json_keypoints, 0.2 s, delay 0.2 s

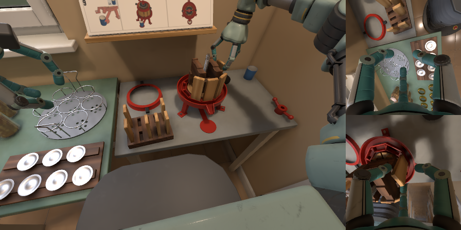R 592 -330 202, -5 15 -99, -68 -73 -8, 58, tips 0 -37 147, 31 18 146, -32 19 147. L 366 204 328, 21 -24 -95, -96 -25 -15, 48, tips 0 32 146, 28 -16 147, -28 -16 147. Base. Head -11 51. Camera 100 -15 523, 61 -12 -78, -19 -98 0
{"right": {"points": [598.2, -347.4, 320.2, 618.6, -301.3, 204.6, 566.0, -358.1, 198.7], "thumb": [0.0, -37.1, 146.5], "index": [31.4, 18.2, 146.1], "middle": [-31.8, 18.8, 147.0]}, "left": {"points": [339.9, 233.1, 441.9, 333.2, 195.5, 323.1, 398.2, 212.8, 333.5], "thumb": [0.0, 31.9, 146.1], "index": [27.8, -16.0, 146.8], "middle": [-27.6, -16.3, 146.6]}, "base": [0.0, 0.0, 0.000], "head": [-0.195, 0.891]}

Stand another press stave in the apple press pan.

{"right": {"points": [602.0, -349.4, 343.5, 622.2, -303.4, 227.9, 569.9, -359.8, 222.0], "thumb": [0.0, -36.9, 146.5], "index": [31.6, 18.4, 146.1], "middle": [-31.6, 18.8, 147.1]}, "left": {"points": [339.8, 233.1, 441.9, 333.3, 195.5, 323.2, 397.8, 212.7, 333.5], "thumb": [0.0, 31.7, 145.9], "index": [27.8, -15.9, 146.9], "middle": [-28.0, -15.8, 146.1]}, "base": [-0.1, 0.1, 0.000]}
